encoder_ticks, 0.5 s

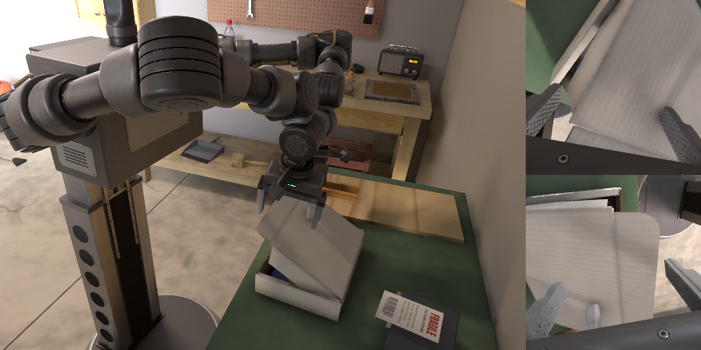R joints 115 6 -116 97 -55 29 84, 485 -22 1035, -13 12 -98, -98 -20 10, 110. L joints 99 29 -103 114 -61 2 25, 484 111 979, 5 -30 -95, 49 -82 28, 110. Torso joints 763. Base. Camera 726 -652 1525, -38 78 -50, 89 45 4
3356,2111,725,3153,1421,2377,3000,110,3171,2382,877,3348,1349,2072,2335,110,763,0,0,2048

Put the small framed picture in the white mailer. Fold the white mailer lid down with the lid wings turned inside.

3298,2058,728,3122,1399,2375,3107,110,3189,2387,881,3326,1335,2101,2319,110,763,0,0,2048
